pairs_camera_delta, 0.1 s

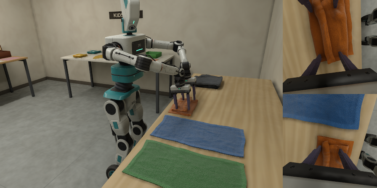R 291 98 1390, 17 94 29, -89 2 46, 75. L 371 35 1545, 17 94 29, -89 2 46, 75. Base. Camera 1436, -3 -93 -36

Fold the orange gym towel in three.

R: position x=+5 y=+0 z=-1 rotation rx=-0.4 ry=+0.5 rz=-1.0 grip=-1 | L: position x=+3 y=+1 z=-2 rotation rx=-0.3 ry=+0.3 rz=-0.9 | base forward=+0 left=+0 turn_left=+0.0
